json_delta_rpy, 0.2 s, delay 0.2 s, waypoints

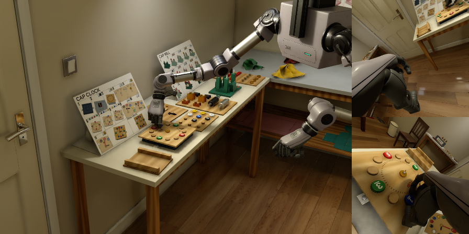R 573 -426 34, -2 -3 -100, 65 76 -4, 21, tips 15 22 108, 23 71 110, 5 43 73, -11 41 64, -27 38 58. L 420 330 173, 0 0 -100, -87 50 0, 28, tips 16 -17 109, 24 -76 110, 5 -43 74, -11 -40 65, -27 -38 59. Base. Camera 1546 1363 1037, -47 -78 -42, -86 51 0

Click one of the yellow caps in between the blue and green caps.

{"right": {"position": {"x": 0.0, "y": 0.2, "z": -0.1}, "grip": 0.21, "thumb": {"thumb_x": 0.0, "thumb_y": -0.6, "thumb_z": 0.0}, "index": {"index_x": -0.4, "index_y": -0.1, "index_z": 0.0}, "middle": {"middle_x": 0.0, "middle_y": 0.4, "middle_z": 1.6}, "ring": {"ring_x": -0.2, "ring_y": 0.0, "ring_z": 1.8}, "little": {"little_x": -0.2, "little_y": -0.2, "little_z": 1.3}}, "left": {"thumb": {"thumb_x": 0.1, "thumb_y": -0.8, "thumb_z": -0.1}, "index": {"index_x": 0.5, "index_y": 0.0, "index_z": 0.0}, "middle": {"middle_x": 0.0, "middle_y": 0.0, "middle_z": 0.1}, "ring": {"ring_x": -0.2, "ring_y": 0.0, "ring_z": 0.1}, "little": {"little_x": -0.3, "little_y": -0.2, "little_z": -0.1}}, "base": {"forward": 0.2, "left": 0.0, "turn_left": 0.0}}
